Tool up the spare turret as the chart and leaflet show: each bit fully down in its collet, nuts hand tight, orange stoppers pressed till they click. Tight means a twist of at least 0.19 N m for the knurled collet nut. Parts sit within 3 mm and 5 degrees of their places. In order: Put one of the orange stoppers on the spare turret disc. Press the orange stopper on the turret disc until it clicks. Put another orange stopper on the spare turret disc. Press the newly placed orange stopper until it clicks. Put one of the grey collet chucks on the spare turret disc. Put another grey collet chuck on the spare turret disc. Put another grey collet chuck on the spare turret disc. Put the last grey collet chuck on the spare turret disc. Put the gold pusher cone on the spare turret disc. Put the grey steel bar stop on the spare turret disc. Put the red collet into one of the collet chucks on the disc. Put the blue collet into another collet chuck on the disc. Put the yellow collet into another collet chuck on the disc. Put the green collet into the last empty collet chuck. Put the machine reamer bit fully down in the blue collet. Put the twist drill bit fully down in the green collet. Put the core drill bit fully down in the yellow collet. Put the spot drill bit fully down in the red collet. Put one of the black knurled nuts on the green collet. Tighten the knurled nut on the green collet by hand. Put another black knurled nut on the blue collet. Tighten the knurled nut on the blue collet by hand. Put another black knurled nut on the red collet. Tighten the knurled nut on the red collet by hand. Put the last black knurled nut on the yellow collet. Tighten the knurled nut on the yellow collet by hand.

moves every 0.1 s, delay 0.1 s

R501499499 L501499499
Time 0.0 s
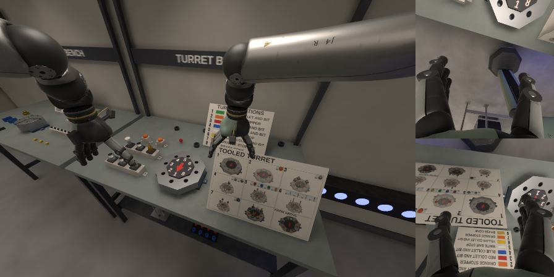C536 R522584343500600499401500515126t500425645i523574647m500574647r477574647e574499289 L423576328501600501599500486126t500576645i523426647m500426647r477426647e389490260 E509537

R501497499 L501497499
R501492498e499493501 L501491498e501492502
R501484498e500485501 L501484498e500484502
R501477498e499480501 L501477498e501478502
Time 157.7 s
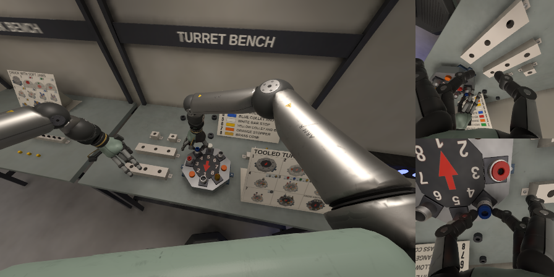C550 R486657364498600499402498517028t500477644i523581643m500522646r477583643e543550326 L410637340528594518443501582036t500527645i523398629m500474646r477397629e362546261 E495550

Ri500513492m500502500r500513491
Ri500511492r500510492
R501499498i500509493r500508494
hold
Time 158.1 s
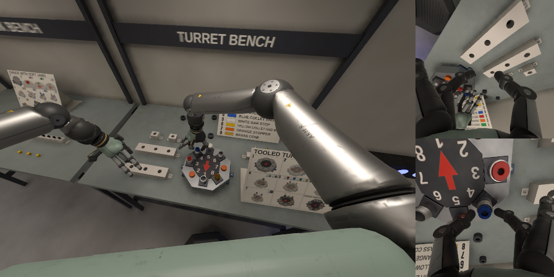C550 R486657364498600499402498517035t500473645i523598633m500525646r477598633e543550326 L410637340528594518443501582036t500527645i523398629m500474646r477397629e362546261 E495550

hold
Ri500501499r500501499
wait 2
R503483498500503500500 L507483501500503500500
R505466498500506500500 L514466503500507500500
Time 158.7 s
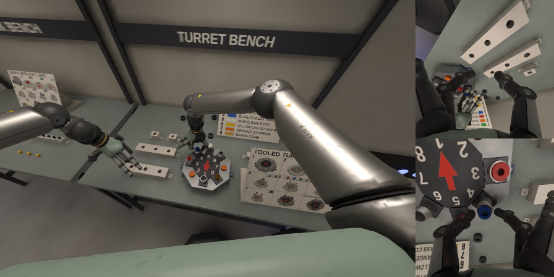C550 R487654363498600499402498519035t500473645i523602629m500525646r477602629e544549326 L411634340528594517445501583036t500527645i523398629m500474646r477397629e363545261 E495550

R513456497500510500500 L522456504500510500500
R520454495500515500500 L527455505500511500500
R524453496500517500500 L531454507500511501500
R526454496500517500500e526469497 L532455508500510501500e517475523
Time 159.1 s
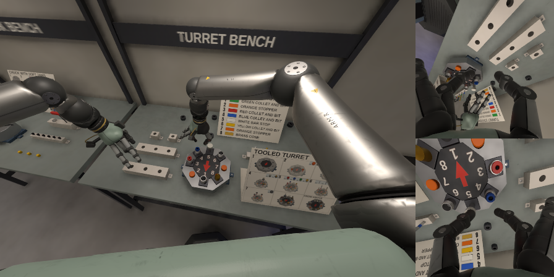C550 R493635363498600500408498538035t500473645i523602629m500525646r477602629e556538327 L421615343530594513458501591036t500527645i523398629m500474646r477397629e366538268 E495550

R527455496499517500500e524463493 L532456509500510500500
R528455496499517500500e522462490 L532456508500511499500
R528456495499518500500e521462488 L532457507499511500500e524470522
R528455495500518500500e521465486 L533456508500511500500e528462520
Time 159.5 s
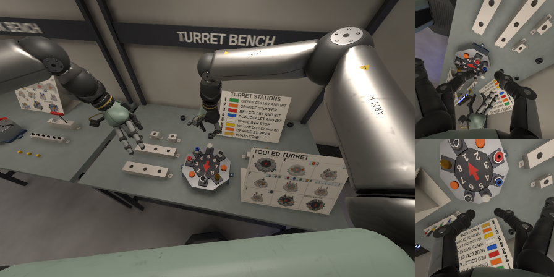C550 R503618362498600501419498558035t500473645i523602629m500525646r477602629e564525324 L433598346532594509471501596036t500527645i523398629m500474646r477397629e371529274 E495550

R529455496500517500500e519466484 L533456508500511500500e531461518
R529455496499517500500e518468482 L533457507500510500500e533464515
R529455495499517500500e516469480 L528462506500509500500e531468512
R528455495500517500500e515471479 L522471505500507500500e526476510
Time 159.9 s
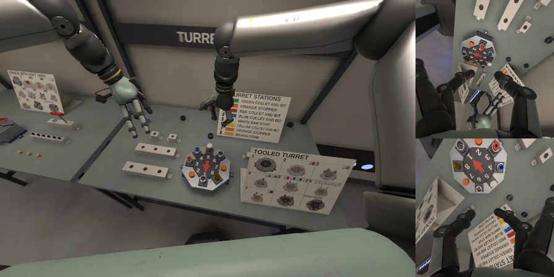C550 R516596360497600501439498580035t500473645i523602629m500525646r477602629e576507315 L447578350533594503488501599036t500527645i523398629m500474646r477397629e386510282 E495550

R527456496500517500500e512472478 L512484502500504500500
R526456496500517500500e509473478 L504494500
R523462496499515500500e505477480
R518470496499512500500e501480483
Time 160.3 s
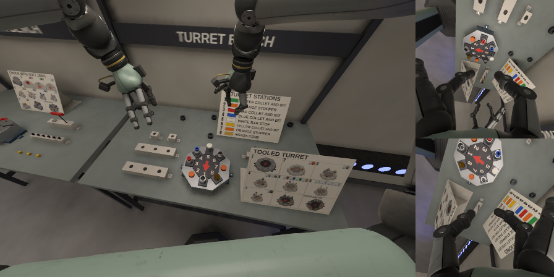C550 R528578359497600502461497592035t500473645i523602629m500525646r477602629e582495305 L450574352533594502492501600036t500527645i523398629m500474646r477397629e390506283 E495550

R510484497500506499500e497488491
Re495496498
R501500499
R500500500500500500500
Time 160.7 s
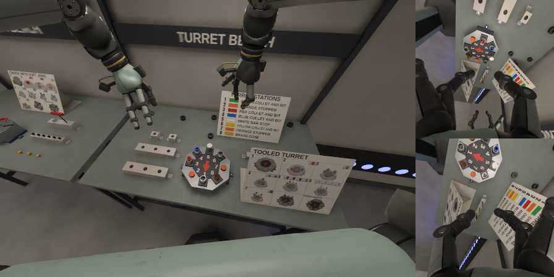C550 R530574359498600502466498594035t500473645i523602629m500525646r477602629e583492302 L450574352533594502492501600036t500527645i523398629m500474646r477397629e390507284 E495550

R500499499 B500499500
B499494500
B499484500
B498472500
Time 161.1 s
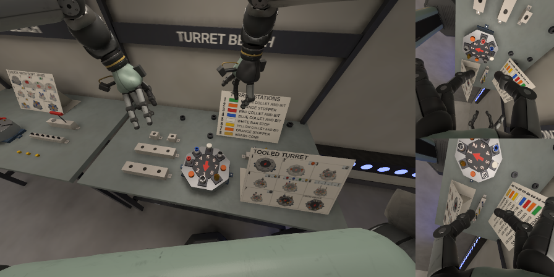C550 R530574359499600502466498594035t500473645i523602629m500525646r477602629e583492302 L451574351533594502492501600036t500527645i523398629m500474646r477397629e390507283 E495550

B497461501
B496452501
B496445500
B496440500
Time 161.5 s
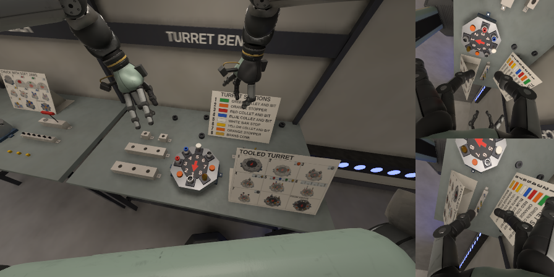C550 R531574359498600502466498594035t500473645i523602629m500525646r477602629e581492302 L451574352533594502492501600036t500527645i523398629m500474646r477397629e388506284 E495550

B496437501
B495435501
B495438501
B495441500
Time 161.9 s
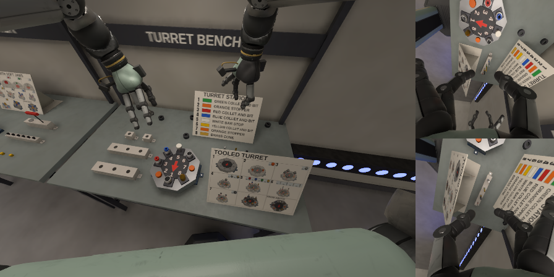C550 R530574359498600502466498594035t500473645i523602629m500525646r477602629e579492302 L450574351533594502492501600036t500527645i523398629m500474646r477397629e386507283 E495550

B496448500
B497455500
B498465501
B498476500
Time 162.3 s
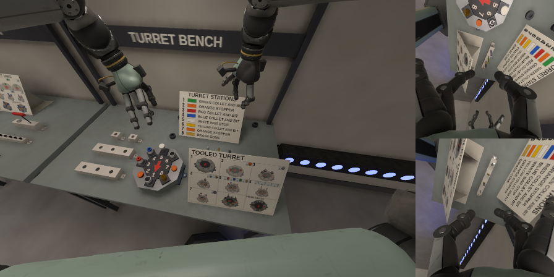C550 R530574359498600502466498594035t500473645i523602629m500525646r477602629e579492302 L450574352532595502492501600036t500527645i523398629m500474646r477397629e386507283 E495550

B499488500
hold
hold
hold
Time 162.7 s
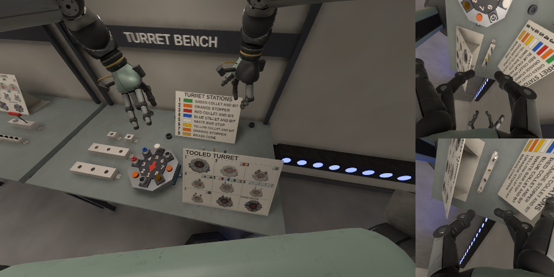C550 R530574359498600502466498594035t500473645i523602629m500525646r477602629e582492302 L450574351533594502492501600036t500527645i523398629m500474646r477397629e389507283 E495550

hold
hold
hold
hold
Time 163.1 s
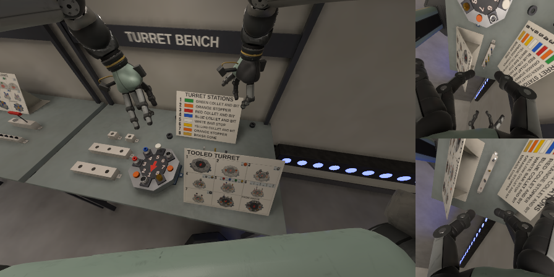C550 R530574359498600502466498594035t500473645i523602629m500525646r477602629e582492302 L450574351533594502492501600036t500527645i523398629m500474646r477397629e390507283 E495550

hold
hold
hold
R501502499 L501502499
